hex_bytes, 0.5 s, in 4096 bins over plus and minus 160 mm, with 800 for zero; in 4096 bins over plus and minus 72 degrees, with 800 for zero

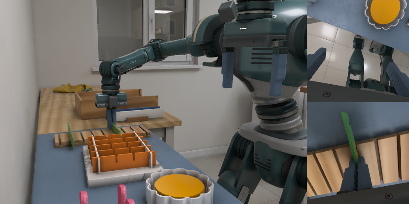R -157 282 1030, 0 100 0, 93 0 36, 3. L 186 71 546, 0 100 0, -47 0 88, 110. Base. Camera 324, 0 19 98, 100 0 0

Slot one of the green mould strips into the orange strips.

75F7DD538800800800FFF800800800800800800000800800800
